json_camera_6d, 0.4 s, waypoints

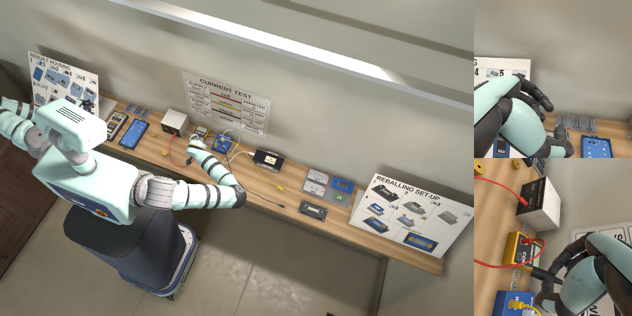R -173 -71 1682, 34 19 92, -52 -78 35, 2, tips 15 27 90, 16 47 92, 6 38 53. L -660 -218 1616, 66 21 72, 16 90 -41, 14, tips 14 -21 91, 14 -58 92, 5 -36 62. Base. Camera 1592, 1 -47 -88
{"right": {"position": [-0.173, -0.071, 1.682], "rotation": [-0.781, 0.601, 0.169, -0.521, -0.777, 0.354], "gripper": 0.002, "thumb": [0.015, 0.027, 0.090], "index": [0.016, 0.047, 0.092], "middle": [0.006, 0.038, 0.053]}, "left": {"position": [-0.660, -0.218, 1.616], "rotation": [0.731, -0.387, -0.562, 0.157, 0.897, -0.414], "gripper": 0.014, "thumb": [0.014, -0.021, 0.091], "index": [0.014, -0.058, 0.092], "middle": [0.005, -0.036, 0.062]}, "base": [0.000, 0.000, 0.000]}

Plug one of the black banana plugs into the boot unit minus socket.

{"right": {"position": [-0.130, -0.079, 1.701], "rotation": [-0.595, 0.769, 0.234, -0.726, -0.639, 0.255], "gripper": 0.000, "thumb": [0.016, 0.035, 0.087], "index": [0.017, 0.040, 0.088], "middle": [0.006, 0.038, 0.053]}, "left": {"position": [-0.660, -0.218, 1.616], "rotation": [0.730, -0.388, -0.563, 0.157, 0.897, -0.414], "gripper": 0.014, "thumb": [0.014, -0.021, 0.091], "index": [0.014, -0.059, 0.091], "middle": [0.005, -0.036, 0.063]}, "base": [0.000, 0.000, 0.000]}
